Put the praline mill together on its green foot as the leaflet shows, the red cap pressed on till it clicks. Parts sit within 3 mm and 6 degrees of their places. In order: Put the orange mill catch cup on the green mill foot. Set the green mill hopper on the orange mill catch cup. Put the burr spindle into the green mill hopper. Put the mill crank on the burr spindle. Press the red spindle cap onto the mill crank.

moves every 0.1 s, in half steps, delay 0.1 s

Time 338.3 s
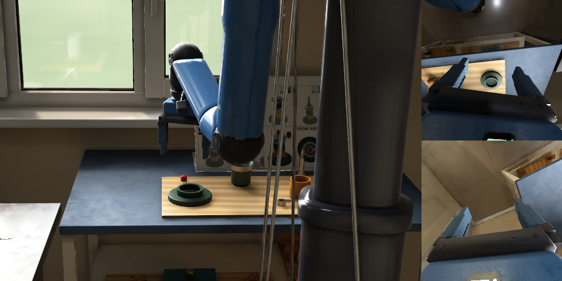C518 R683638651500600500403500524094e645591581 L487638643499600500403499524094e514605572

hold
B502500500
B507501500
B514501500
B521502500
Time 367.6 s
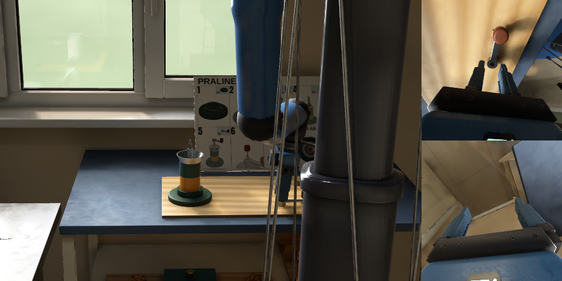C518 R688638681500600500403500524094e650591612 L550682679489599499506499400042e528604608

hold
hold
L499500498
hold
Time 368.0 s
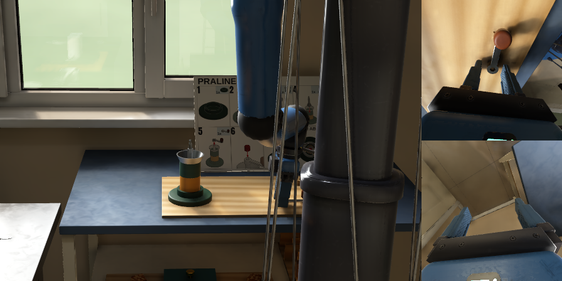C518 R688638681500600500403500524094e650591612 L550684679489599499506500400042e528604608

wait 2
L500500500500500500460
L500498500500500500460
L500498500500500500460
hold
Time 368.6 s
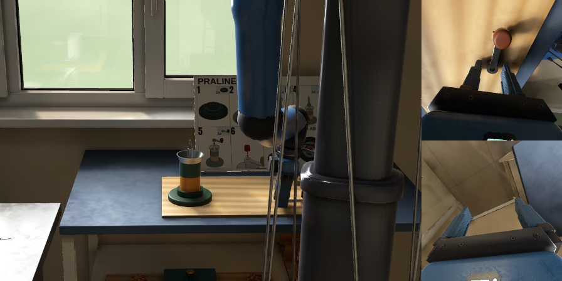C518 R688638681500600500403500524094e650591612 L550684679489599499506500400042e528604608

L500500500500500500460
hold
hold
hold
L500488500502500501500
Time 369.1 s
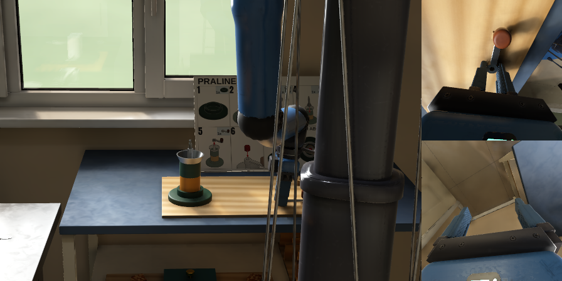C518 R688638681500600500403500524094e650591612 L550684679489599499506499400023e528604608

L498470501502500499500
L484452504505500497500
L465440507509500498500
L442438509508500500500
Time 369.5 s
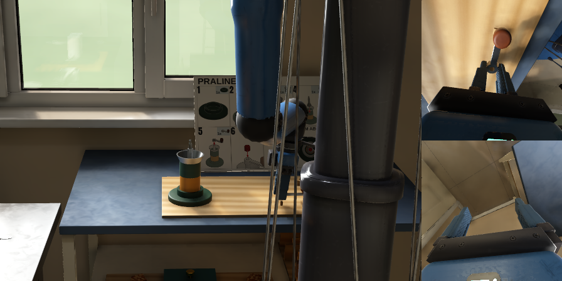C518 R688638681500600500403500524094e650591612 L548676680491600502506503400023e525605603

L421440516508500500500
L410440520508500502500
L407442517505500503500
L407442517503500503500
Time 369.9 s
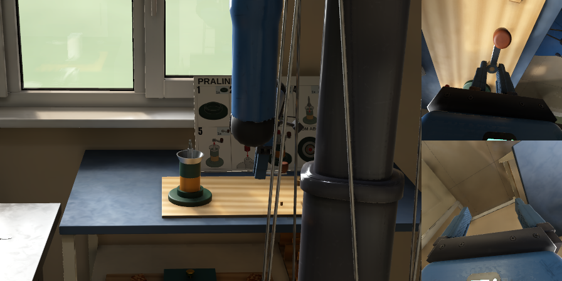C518 R688638681500600500403500524094e650591612 L530663683491599508505509401023e523605599

L407440517501500504500
L407440517498500506500
L407440517495500505500
L407440515491500502500
